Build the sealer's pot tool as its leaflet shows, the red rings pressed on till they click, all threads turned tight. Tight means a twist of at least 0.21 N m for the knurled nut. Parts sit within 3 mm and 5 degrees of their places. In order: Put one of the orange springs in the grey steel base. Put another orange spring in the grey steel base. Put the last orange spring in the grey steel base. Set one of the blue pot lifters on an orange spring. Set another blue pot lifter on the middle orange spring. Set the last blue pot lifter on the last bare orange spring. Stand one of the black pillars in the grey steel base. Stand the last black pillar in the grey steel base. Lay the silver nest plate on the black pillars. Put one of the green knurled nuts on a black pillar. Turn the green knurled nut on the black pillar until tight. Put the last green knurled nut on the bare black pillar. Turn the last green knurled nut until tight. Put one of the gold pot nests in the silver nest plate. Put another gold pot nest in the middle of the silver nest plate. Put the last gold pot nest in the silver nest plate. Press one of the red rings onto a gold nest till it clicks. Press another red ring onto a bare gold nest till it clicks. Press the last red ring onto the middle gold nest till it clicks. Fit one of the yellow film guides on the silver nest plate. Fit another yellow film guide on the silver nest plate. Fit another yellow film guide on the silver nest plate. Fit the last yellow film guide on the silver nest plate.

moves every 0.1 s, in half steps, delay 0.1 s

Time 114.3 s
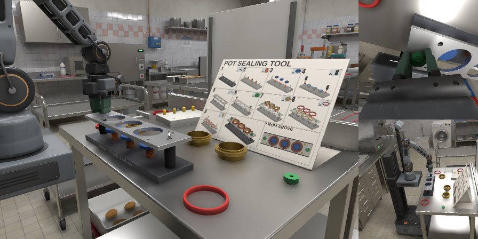C514 R436546455500600500584500446031e397439406

R502500501501616498500
R502500501500614497500
R502500501498614499500
R502500501498614499500
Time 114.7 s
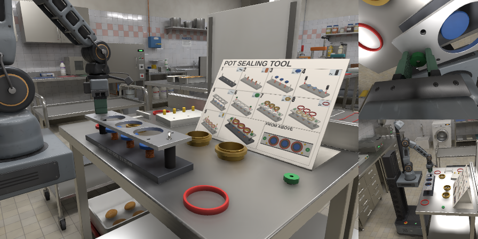C514 R436546455500600500526500403031e397439406

R502500501498614499500
R502500501498614499500
R502500501498614499500
R503500500498616499500
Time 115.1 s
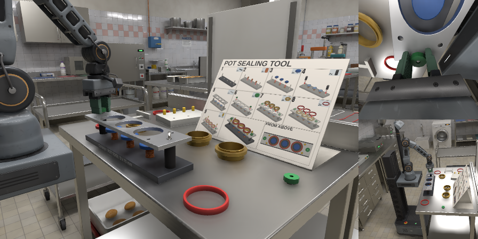C514 R436546455500600500437500422031e397439406

R503500500498616499500
R503500500500614500500
R502500501500614500500
R500500500498614499500
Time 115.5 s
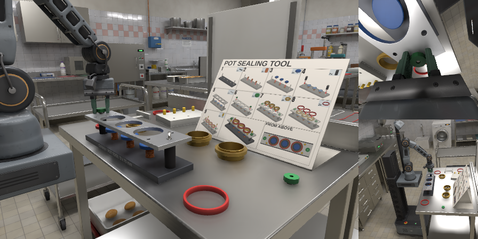C514 R436546455500600500401500484031e397439406

R500500500498606499510
R500500500500568500509
R500500500500528500500
hold
